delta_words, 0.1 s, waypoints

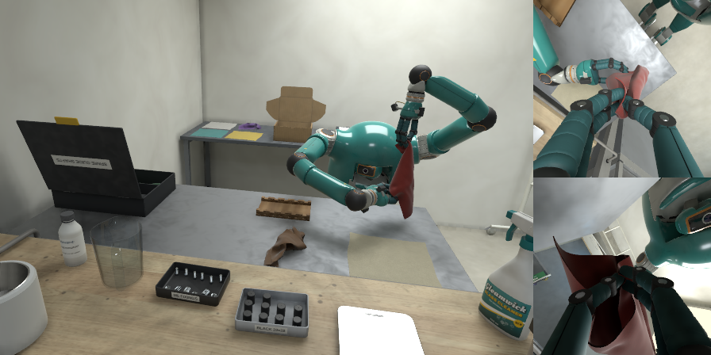R 501 505 1203, 77 12 62, -54 -39 75, 0, tips 0 -6 146, 12 5 148, -12 6 147. L 513 308 1206, -6 100 -5, 83 8 55, 0, tips 0 6 146, 12 -5 147, -12 -6 147. Base. Camera 621, 1 36 93, 100 -3 0

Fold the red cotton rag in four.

R left 12 up 7 near 2 tipnear 3 cw 5t500510496i500492496m500493497 L right 1 tipaway 1 ccw 12 open 1t500492497i500506497m500508497 B500500500
